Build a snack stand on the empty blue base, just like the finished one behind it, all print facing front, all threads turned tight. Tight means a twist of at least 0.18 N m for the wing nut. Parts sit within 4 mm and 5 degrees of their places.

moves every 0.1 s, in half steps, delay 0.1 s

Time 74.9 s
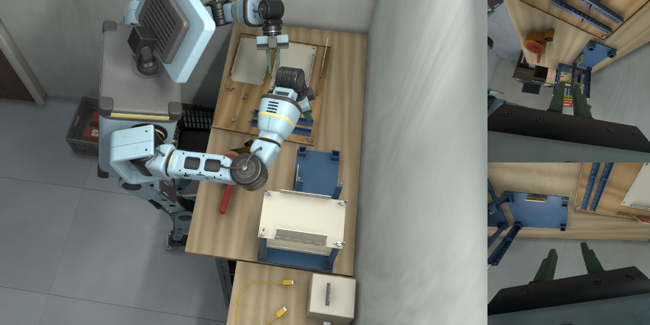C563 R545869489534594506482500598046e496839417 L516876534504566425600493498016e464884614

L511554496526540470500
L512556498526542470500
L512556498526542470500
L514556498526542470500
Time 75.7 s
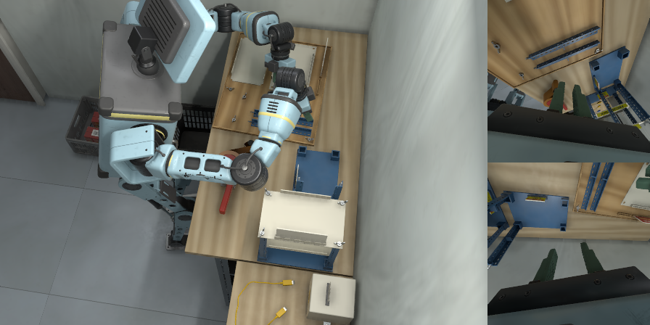C563 R545869489534594506482500598046e496839417 L522900533500590456568468434016e471882606

L518554498526540470500
L518552498526540470500
L518552496524542471500
L518552496524542471500
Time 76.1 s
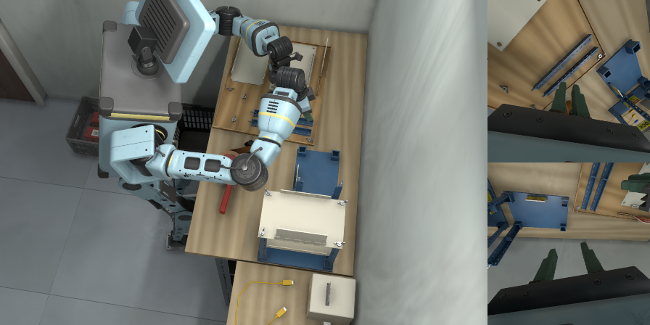C563 R545869489534594506482500598046e496839417 L526912533509596473536472411012e473883603

L518552496526542470500
L518550496526542470500
L518548496525540473500
L518546496523538474500
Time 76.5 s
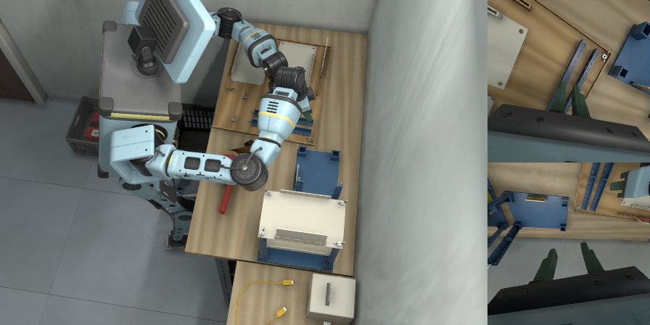C563 R545869489534594506482500598046e496839417 L530923532523596486501486401012e473884601

L516536497518532479500
L510526499514522485500
L506512498508510491500
hold
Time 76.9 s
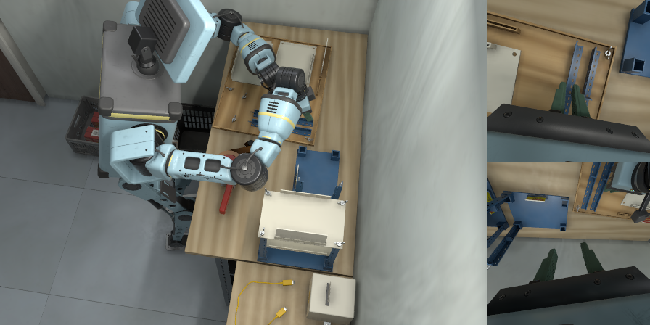C563 R545869489534594506482500598046e496839417 L532931531534594493479500402012e473885600

hold
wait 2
L501510502
L501522502
L498530501
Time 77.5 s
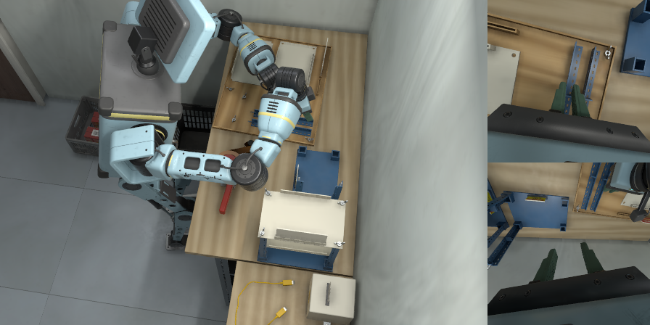C563 R545869489534594506482500598046e496839417 L533931531534594493479500402012e473885600

L498532501
L499534498
L499530498
L500526500
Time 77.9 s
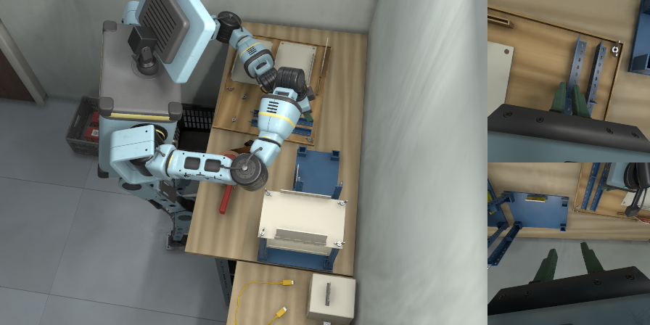C563 R545869489534594506482500598046e496839417 L532938531534594493479500402012e472888600

L500522500
L500512500
hold
hold
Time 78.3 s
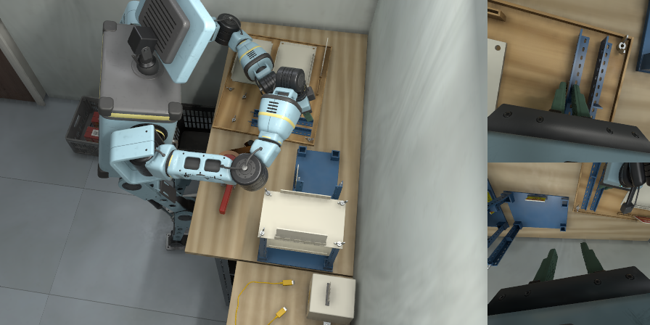C563 R545869489534594506482500598046e496839417 L532943531534594493479500402012e471890599

L500500500499500498487
hold
hold
hold
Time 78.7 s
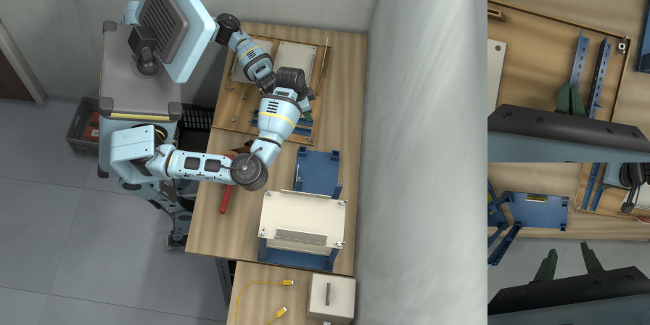C563 R545869489534594506482500598046e496839417 L532943531535593493479500402003e471891599

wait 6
R477492512504510507500 L500486500
R450482527506520513500 L500470500499498503500
R423470542510528518500 L497450499496494506500
R407466551514534523500e499468528 L494442494492492513500
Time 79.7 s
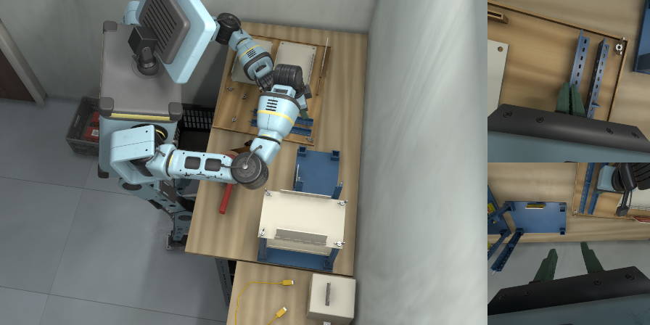C563 R540867492530595507489496599046e496838419 L532940531534594493480500402002e472889599

R402462555515536527500e494456527 L490446489483484525500
R402462555515538527500 L486454483475476533500
R406466552515536527500 L483460480473472538500
R413468550513534525500 L482460478471470541500
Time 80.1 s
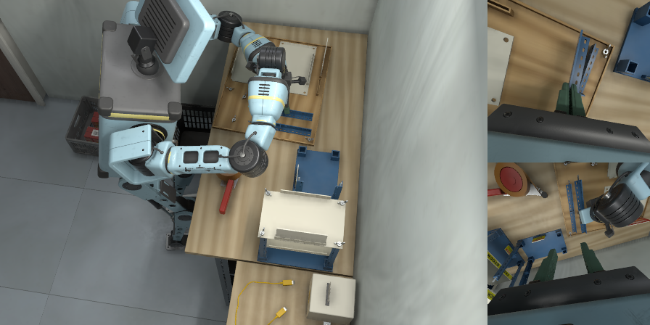C563 R519860503514598511517486598046e496830425 L530928529520597484493485401002e474886598

R434474536510526518500 L482460477471470541500
R458484524506516511500 L482460478471470541500
R480492511504508507500 L484460478469470542500
R495498504 L486458475469468542500
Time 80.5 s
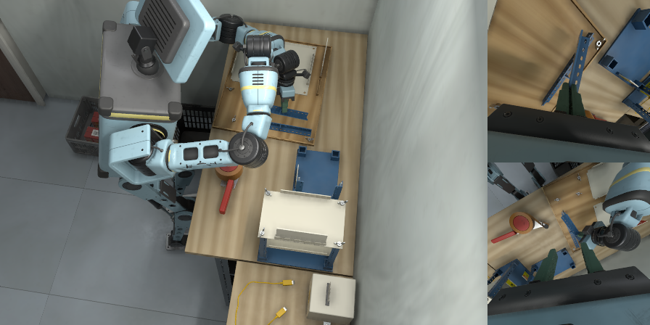C563 R504854511504599517538483591046e495828430 L526920524496594465522467408002e475886595

L486456475469468542500
L486456477471470539500
L486456477469470540500
L488454477469470542500
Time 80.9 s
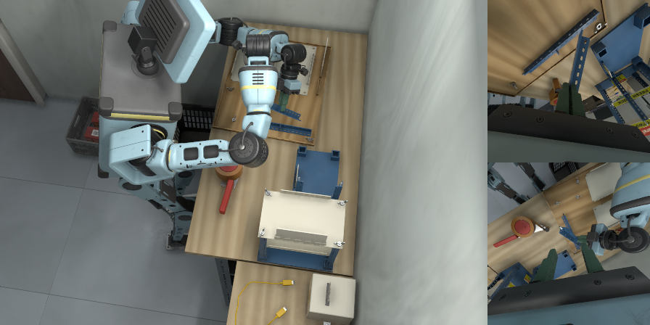C563 R504854512503598518539483590046e495828430 L523910519480579442554460426002e475888594

L489454478471472541500
L491456480472474537500
L492466484478478528500
L496476489483484520500
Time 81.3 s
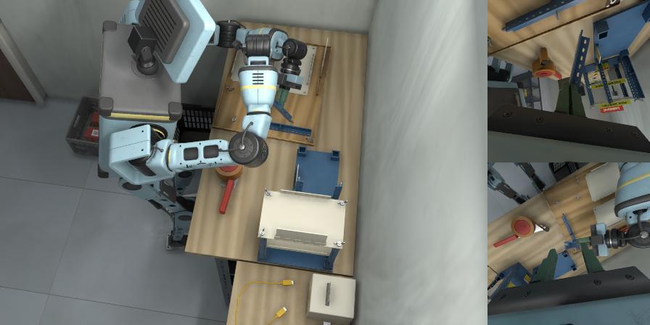C563 R504854512503598518539483590046e495828430 L521901514475557422579466449002e472893594

L498488494491492511500
hold
L500500500
hold
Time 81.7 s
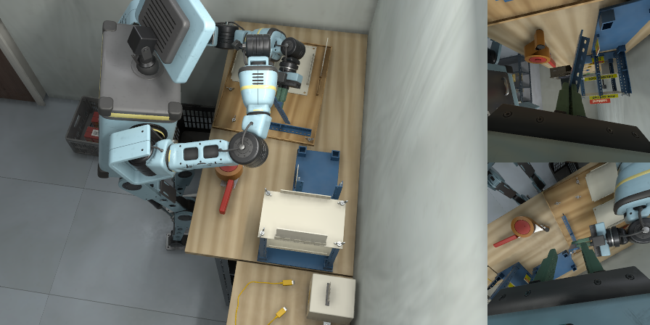C563 R504854512503598518539483590046e495828430 L520897512475549416586470458002e471895594

hold
R508514504498500501492
R516532505
R521546506
R523548505497498499500
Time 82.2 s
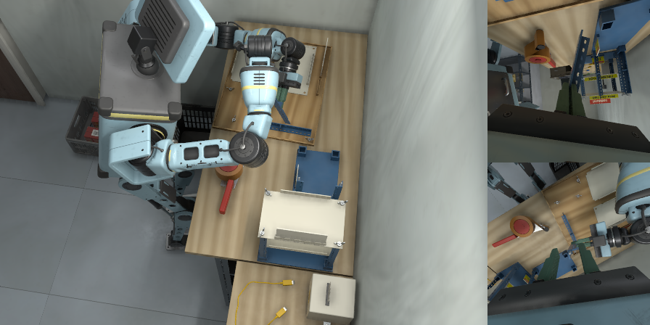C563 R505857512502599517539484591038e496830431 L520897512476549416586470458002e471895594

R522550503
R518546503500500500500
R513540500
R511530501
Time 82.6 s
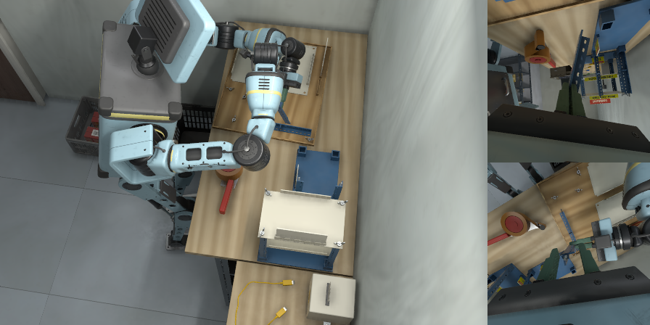C563 R510868513502599516538484591038e498835431 L520897512475549416586470458002e471895594

R506516500
hold
hold
R500500500500500500462
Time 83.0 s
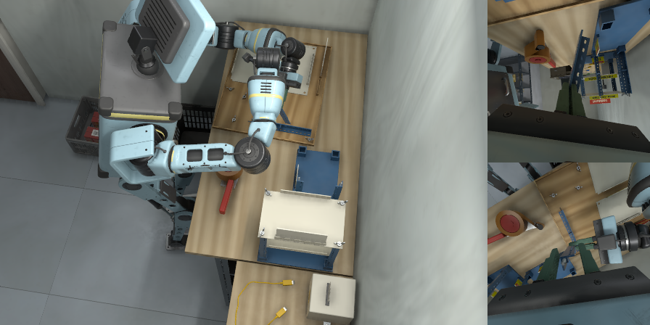C563 R511872513502599516538484591038e498838431 L520897512475549416586470458002e471895594

hold
hold
hold
hold
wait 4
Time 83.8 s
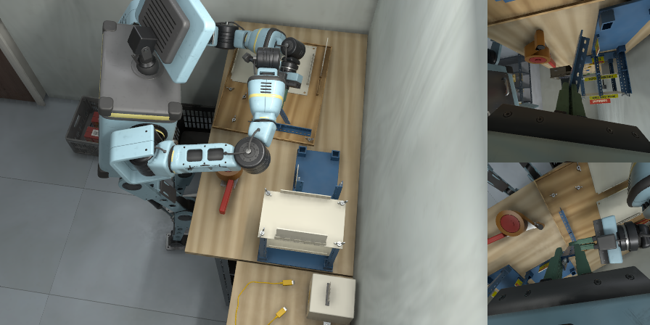C563 R512872513502599516538484591022e498838431 L520897512475549416586470458002e471895594

hold
L500500500500500500514
hold
hold
hold
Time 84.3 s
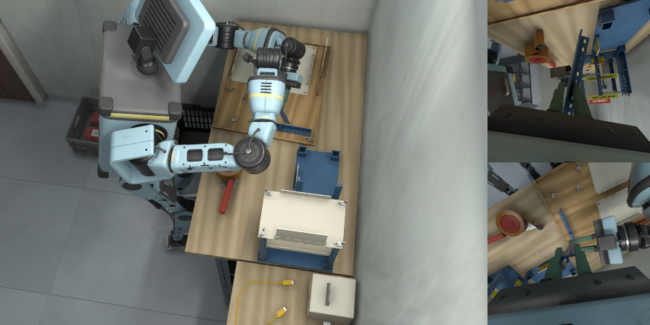C563 R511872513502599516538484591022e498838431 L520897512476549416586470458016e471895594

L501496508
L504488520
L511480534
L516476549503502497500
R506500498502508499500 L514482550507506489500
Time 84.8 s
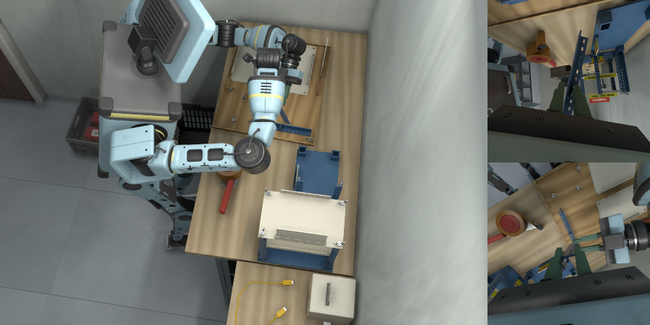C563 R511872513502599516538484591022e498838431 L522895516475549416586470458016e471893596

R517500494504520501500 L511502534514512479500
R530502488506534500500 L508524516521518468500
R541502484507546502500 L505540503527524462500
R547502483509554501500e498496480 L503548495530526457500
